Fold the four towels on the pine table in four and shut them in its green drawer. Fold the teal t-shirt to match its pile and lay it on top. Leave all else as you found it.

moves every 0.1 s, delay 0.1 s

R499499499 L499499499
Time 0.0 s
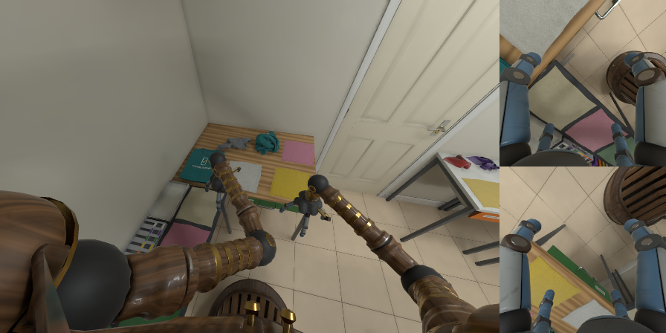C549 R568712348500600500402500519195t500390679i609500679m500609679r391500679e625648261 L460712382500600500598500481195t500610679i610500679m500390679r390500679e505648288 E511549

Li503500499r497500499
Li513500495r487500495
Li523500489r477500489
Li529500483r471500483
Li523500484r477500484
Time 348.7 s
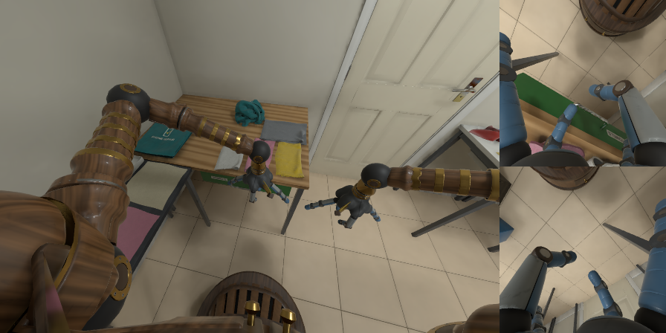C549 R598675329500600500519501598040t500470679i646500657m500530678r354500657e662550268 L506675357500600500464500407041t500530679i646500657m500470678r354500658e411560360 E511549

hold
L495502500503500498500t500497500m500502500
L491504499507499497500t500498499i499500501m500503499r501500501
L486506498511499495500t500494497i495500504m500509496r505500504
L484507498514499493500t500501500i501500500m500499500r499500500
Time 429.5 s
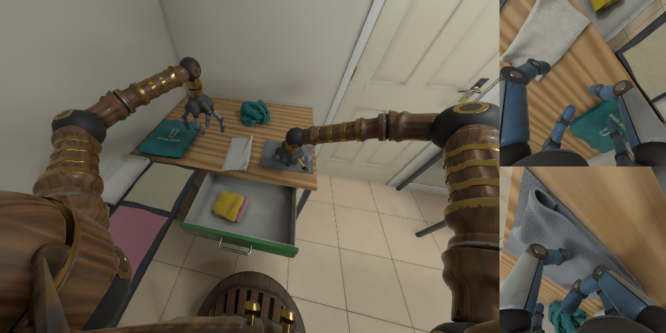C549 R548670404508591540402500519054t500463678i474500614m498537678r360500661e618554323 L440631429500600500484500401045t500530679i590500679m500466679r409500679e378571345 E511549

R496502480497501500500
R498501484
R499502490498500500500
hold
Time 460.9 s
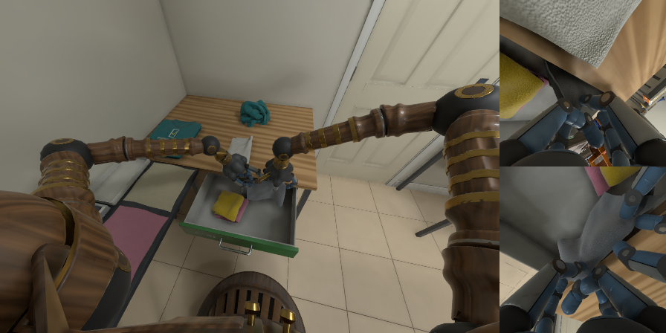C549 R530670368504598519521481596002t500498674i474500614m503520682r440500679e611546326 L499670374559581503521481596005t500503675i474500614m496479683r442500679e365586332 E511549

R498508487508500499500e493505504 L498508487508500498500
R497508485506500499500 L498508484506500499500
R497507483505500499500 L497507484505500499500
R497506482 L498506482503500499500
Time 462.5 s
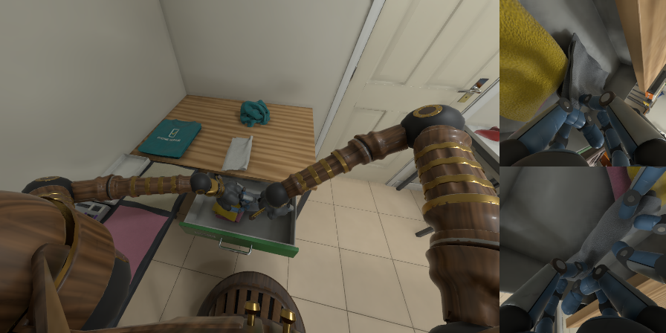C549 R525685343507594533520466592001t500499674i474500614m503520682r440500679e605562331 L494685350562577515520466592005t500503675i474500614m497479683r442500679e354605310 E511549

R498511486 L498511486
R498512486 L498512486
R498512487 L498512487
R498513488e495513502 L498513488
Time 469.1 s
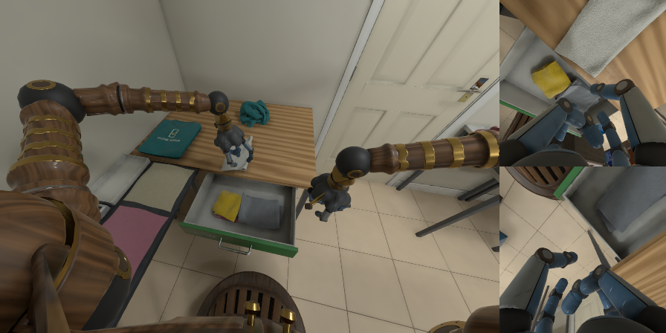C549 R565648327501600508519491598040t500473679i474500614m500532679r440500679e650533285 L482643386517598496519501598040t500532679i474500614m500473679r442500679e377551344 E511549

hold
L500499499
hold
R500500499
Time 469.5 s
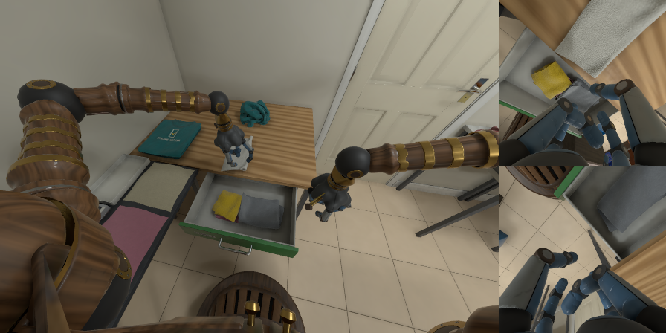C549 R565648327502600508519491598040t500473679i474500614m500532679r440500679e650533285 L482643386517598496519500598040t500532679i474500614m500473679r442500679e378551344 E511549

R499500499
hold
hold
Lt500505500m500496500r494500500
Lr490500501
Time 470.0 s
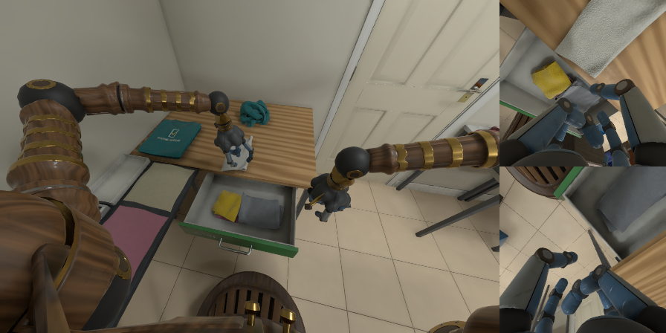C549 R565648327502600508519491598040t500473679i474500614m500532679r440500679e650533285 L482643386517598496519500598042t500533679i474500614m500472679r442500679e378551344 E511549

hold
Lm500496500r490500501
Lm500496500r490500500
Lm500496499r490500500
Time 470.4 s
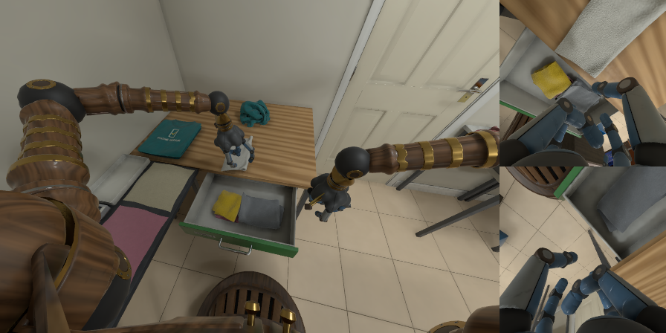C549 R565648327502600508519491598040t500473679i474500614m500532679r440500679e650533285 L482643386517598496519500598051t500537679i474500614m500467679r429500681e378551344 E511549

Lm500496500r490500500
Lr490500500
Lr490500499
Lr490500499
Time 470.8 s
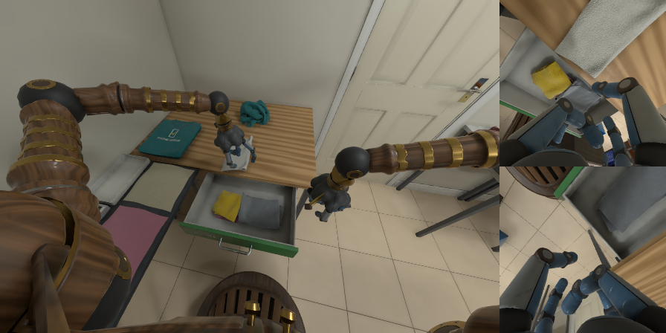C549 R565648327502600508519491598040t500473679i474500614m500532679r440500679e650533285 L482643386517598496519500598054t500537679i474500614m500464679r417500680e378551344 E511549

Lm500499500r490500499
Lr490500498
Lr490500498
Lr490500498
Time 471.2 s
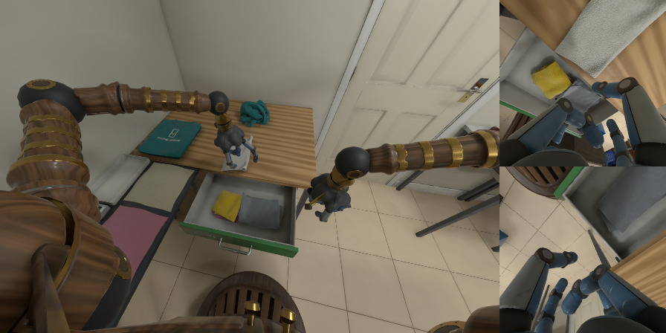C549 R565648327502600508519491598040t500473679i474500614m500532679r440500679e650533285 L482643386517598496519500598055t500537679i474500614m500463679r405500679e378551344 E511549

L499500499r490500498
Lr490500497
Lr490500497
Lr490500497
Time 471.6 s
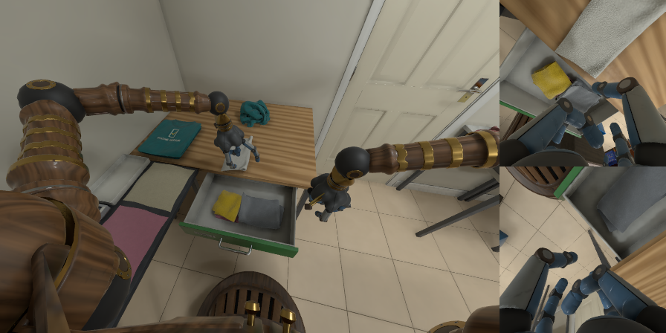C549 R565648327502600508519491598040t500473679i474500614m500532679r440500679e650533285 L481644386517598496519500598055t500537679i474500614m500463679r393500676e378551344 E511549

Lr491500497
Lr491500496
L499500503r491500496
L499501509500500501500r491500496
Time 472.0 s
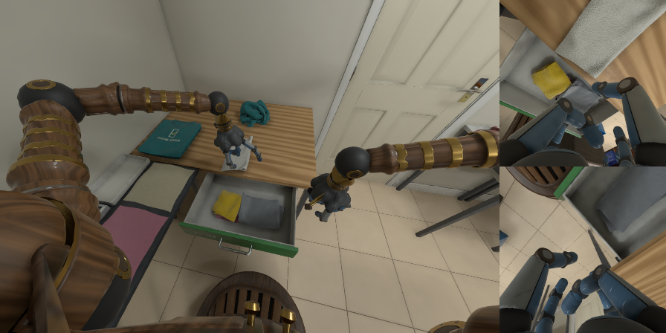C549 R565648327502600508519491598040t500473679i474500614m500532679r440500679e650533285 L481644387517598497519500598055t500537679i474500614m500463679r382500672e378551344 E511549

L500503516501499503500r491500495
L500506523501498504500r491500495
L499506527501498505500r492500495e521502513
L499506529501498505500e522502513
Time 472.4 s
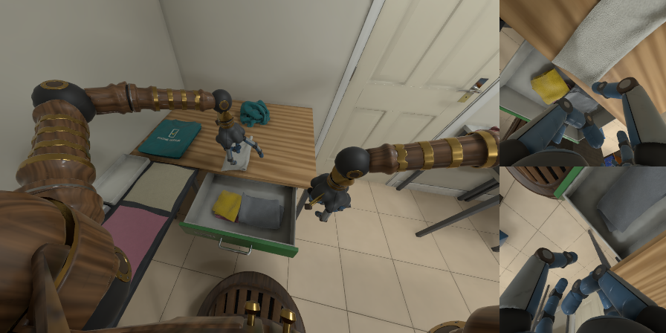C549 R565648327502600508519491598040t500473679i474500614m500532679r440500679e650533285 L481646396512599497517501599055t500537679i474500614m500463679r372500666e384552348 E511549

L500505529501498505500r496500498e523503513
L499506528502498505500e524503513
L499507528502498505500r497500499e524503512
L499507527502498505500r497500499e523506511
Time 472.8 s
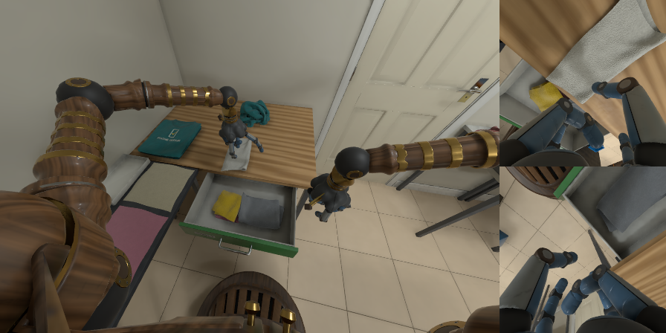C549 R565649327502600508519491598040t500473679i474500614m500532679r440500679e650533285 L480650410505600498514501599055t500537679i474500614m500463679r368500665e393553353 E511549

L500508524502499504500r497500499e523508511
L500510521501499503500r497500499e520510509
L500512517r497500498e516512507
L501514514r496500498e514512506
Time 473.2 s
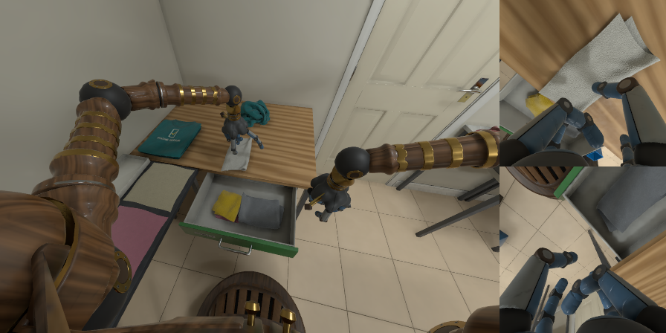C549 R565648326502600508519491598040t500473679i474500614m500532679r440500679e650533285 L480654419500600499512501599055t500537679i474500614m500463679r364500663e401557357 E511549

L502515511
L501516510r497500498
L501514508r498500499
L502511506
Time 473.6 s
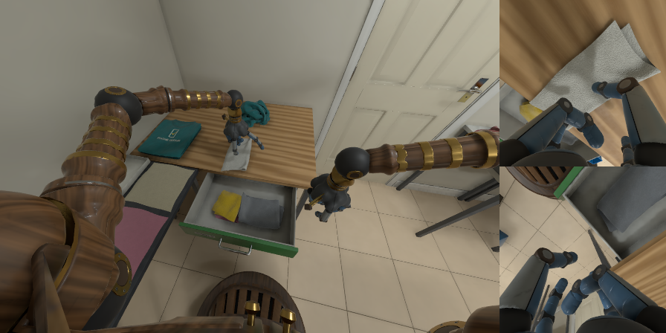C549 R565649326502600508519491598040t500473679i474500614m500532679r440500679e650533285 L481661424500600499512501599055t500537679i474500614m500463679r361500661e405562358 E511549

L501506504
hold
L500499499501500500500
hold
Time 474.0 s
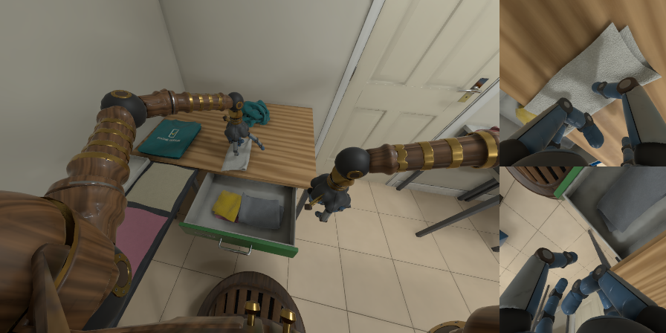C549 R565649326502600508519491598040t500473679i474500614m500532679r440500679e650533285 L481663426500600500512500599055t500537679i474500614m500463679r359500660e406564359 E511549

hold
hold
L499502499
L500504499
L500507498
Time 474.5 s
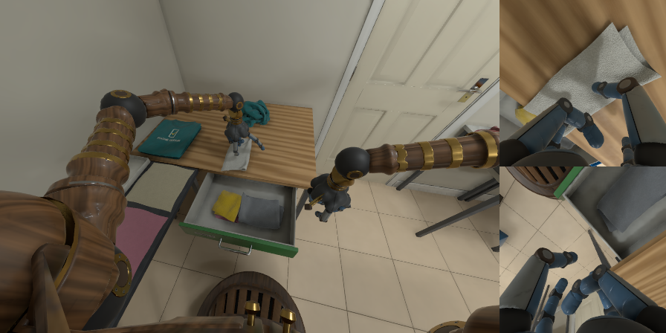C549 R565649326502600508519491598040t500473679i474500614m500532679r440500679e650533285 L481664426500600500512500599055t500537679i474500614m500463679r360500660e406564359 E511549

L501509498
L501510498e506507502
L501509499e507504502
L500506499e506505502
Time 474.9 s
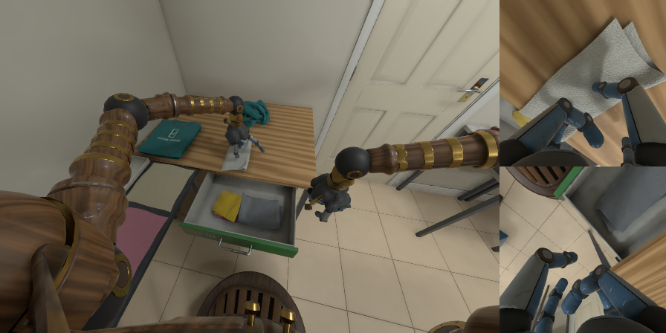C549 R565648326502600508519491598040t500473679i474500614m500532679r440500679e650532285 L482668425500600500512500599055t500537679i474500614m500463679r360500660e407566359 E511549

L500504499
L500504498
hold
hold
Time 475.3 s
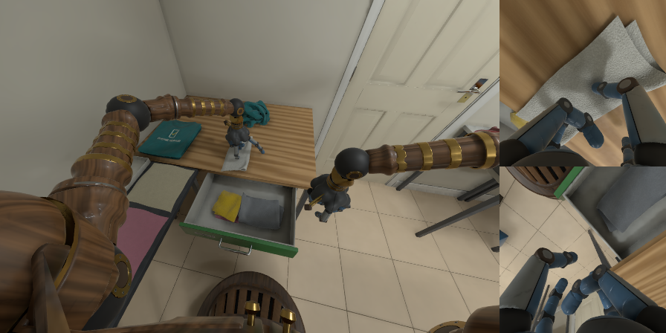C549 R565649327502600508519491598040t500473679i474500614m500532679r440500679e650533285 L482670426500600500512500599055t500537679i474500614m500463679r360500660e407567359 E511549

Lt500495501m500504500
hold
Lt500494501m500504501
Lt500493500m500504501
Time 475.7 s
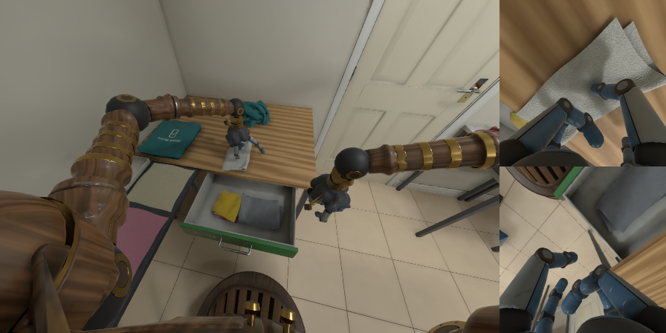C549 R565649327502600508519491598040t500473679i474500614m500532679r440500679e650533285 L482670426500600500512500599047t500533680i474500614m500466679r360500660e407567359 E511549

Lm500504500
Lm500505500
Lm500505500
L499503499
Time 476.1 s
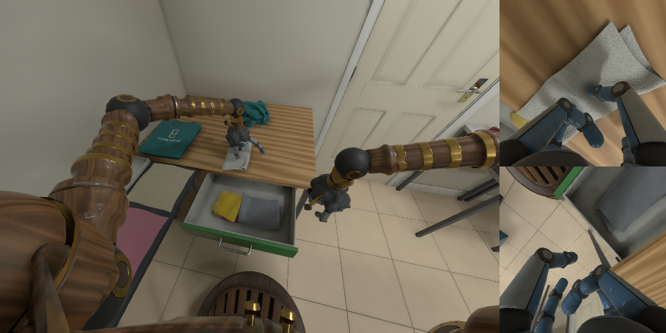C549 R565649327502600508519491598040t500473679i474500614m500532679r440500679e650533285 L482670426500600500512500599037t500527679i474500614m500470679r360500660e407567359 E511549

hold
Lt500499499
Lt500497498
hold
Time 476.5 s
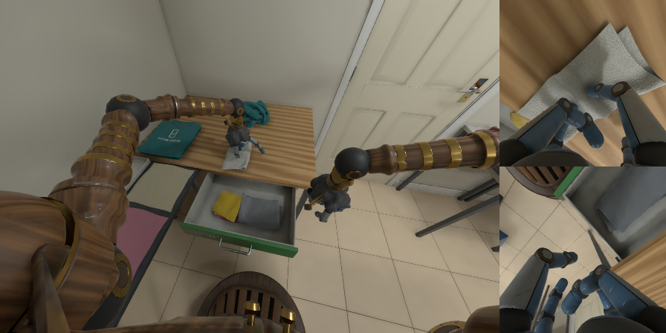C549 R565649327502600508519491598040t500473679i474500614m500532679r440500679e650533285 L482670426500600500512500599034t500526678i474500614m500472679r360500660e407567359 E511549

Lt500497498
hold
Lt500493499m500504500
hold
Lt500494500m500504500
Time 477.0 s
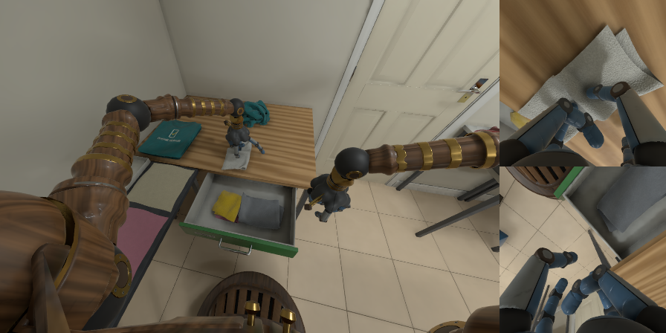C549 R565649327502600508519491598040t500473679i474500614m500532679r440500679e650533285 L482670425500600499512501599027t500520676i474500614m500474679r360500660e407567359 E511549

Lm500504500
Lm500504500
Lm500504500
hold
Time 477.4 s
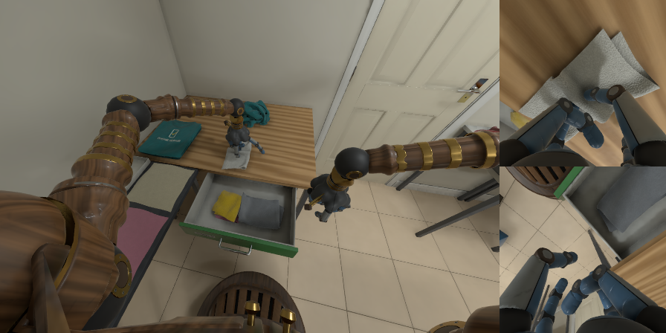C549 R565649327502600508519491598040t500473679i474500614m500532679r440500679e650533285 L482670425500600499512501599019t500516676i474500614m500478679r360500660e407567359 E511549

hold
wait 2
Lt500496502m500504500
hold
Lt500495500
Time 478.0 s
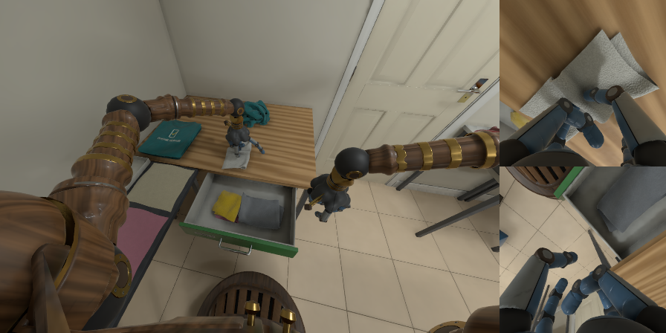C549 R565649327502600508519491598040t500473679i474500614m500532679r440500679e650533285 L482670425500600499512500599013t500513677i474500614m500481679r360500660e407567359 E511549

Lt500496499m500504500
Lm500504500
hold
Lm500504500
hold
Lm500505499
hold
Lt500497498
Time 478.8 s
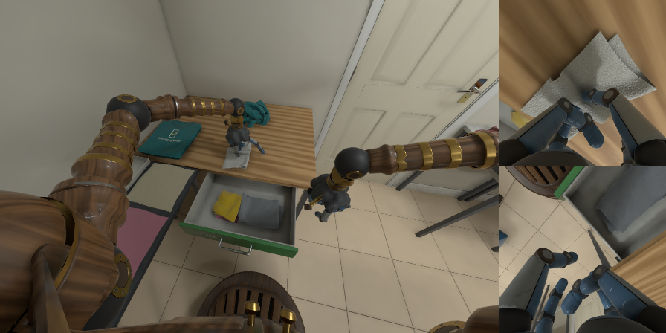C549 R565649327502600508519491598040t500473679i474500614m500532679r440500679e650533286 L482670425500600499512501599008t500512678i474500614m500484680r360500660e407567359 E511549

hold
Lt500488494m500507497
Lm500509495
hold
hold
hold
Lm500509496
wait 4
L499499499
L499494499
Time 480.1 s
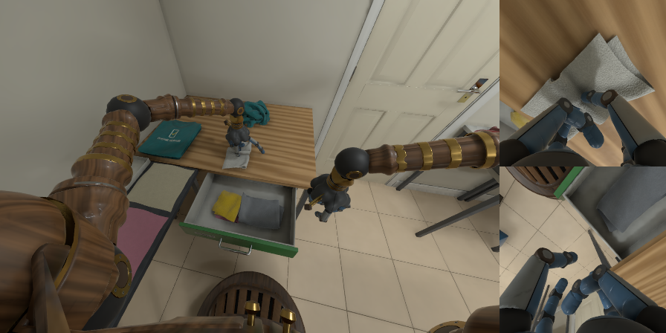C549 R565649327502600508519491598040t500473679i474500614m500532679r440500679e650533285 L482670425500600499512501599006t500509678i474500614m500483680r360500660e407567359 E511549

L499488499
L499482499
L500478499
Re500502501 L500477499e502488500
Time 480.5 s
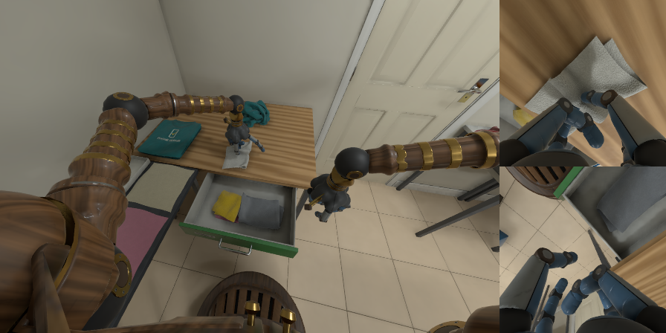C549 R565649326502600508519491598040t500473679i474500614m500532679r440500679e650533285 L482664425500600500512500599006t500509677i474500614m501483680r360500660e406564359 E511549

L500476499e502487500
L499474499e500488499
L499472498e500487499
L499470498e501485499
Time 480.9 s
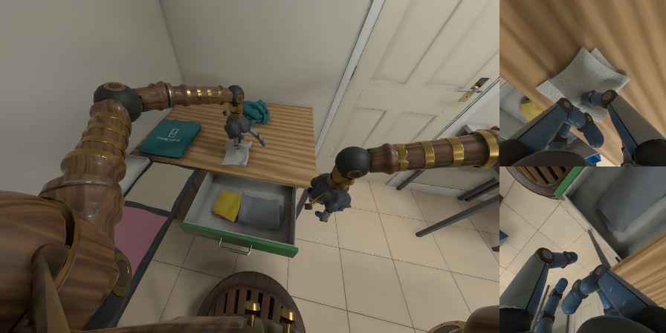C549 R565648326502600508519491598040t500473679i474500614m500532679r440500679e650532285 L482652425500600500512500599006t500509677i474500614m501483680r360500660e405556358 E511549

L500470498
L500469498
L499470497
L499470497e501486498
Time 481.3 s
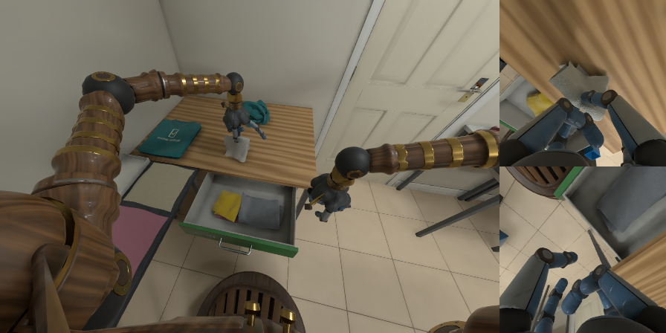C549 R565648326502600508519491598040t500473679i474500614m500532679r440500679e650533285 L482639425500600500512500599006t500509677i474500614m501483680r360500660e403549357 E511549

L499476498e504486499
L500482499e504493500
L500491499e503501501
L499497499e504502502
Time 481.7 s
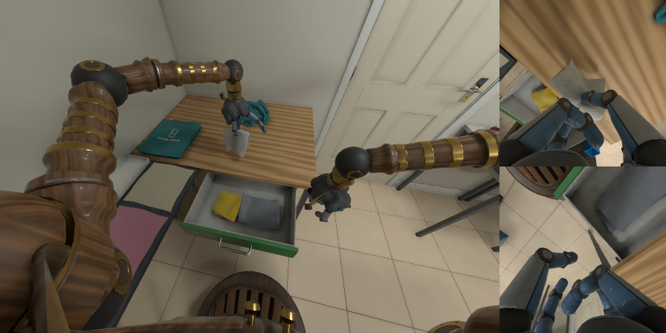C549 R565648327502600508519491598040t500473679i474500614m500532679r440500679e650533285 L482630424500600500512500599006t500509677i474500614m501483680r360500660e403545356 E511549

hold
hold
hold
hold
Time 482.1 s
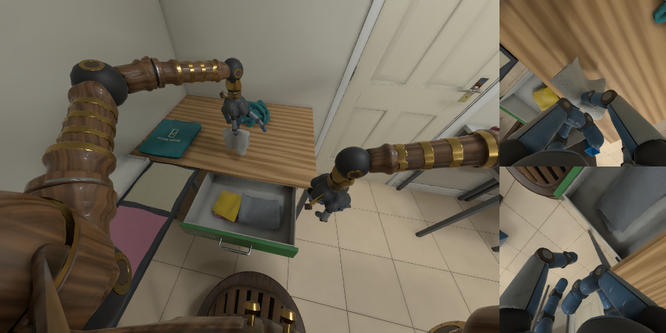C549 R565648326502600508519491598040t500473679i474500614m500532679r440500679e650533285 L482630424500600500512500599006t500509677i474500614m501483680r360500660e403544356 E511549

hold
hold
hold
hold
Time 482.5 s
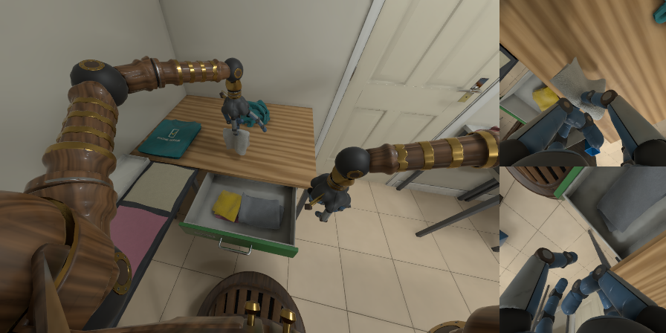C549 R565648326502600508519491598040t500473679i474500614m500532679r440500679e650533285 L482630424500600500512500599006t500509677i474500614m501483680r360500660e403544356 E511549

hold
hold
hold
hold
